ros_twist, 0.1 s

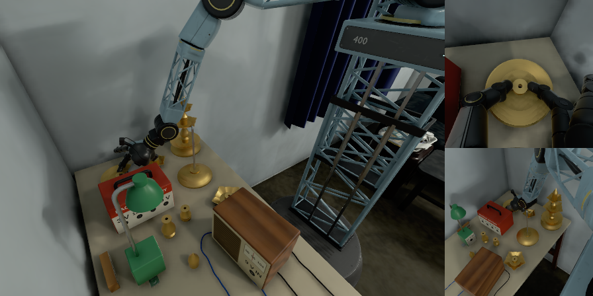R 770 -531 785, 69 -24 -68, -31 -95 2, 29, tips 0 -24 176, 30 123 158, 0 27 178, -30 125 157. Camera 862 206 1415, -51 -61 -61, -78 62 4

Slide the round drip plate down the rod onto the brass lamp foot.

twist: {linear: {x: 0.000, y: 0.000, z: 0.000}, angular: {x: 0.00, y: 0.00, z: 0.00}}
gripper: {position: 0.011}
thumb: {thumb_x: 0.000, thumb_y: 0.023, thumb_z: -0.010}
index: {index_x: 0.000, index_y: -0.029, index_z: 0.016}
middle: {middle_x: 0.000, middle_y: -0.029, middle_z: -0.012}
ring: {ring_x: 0.000, ring_y: -0.009, ring_z: 0.009}
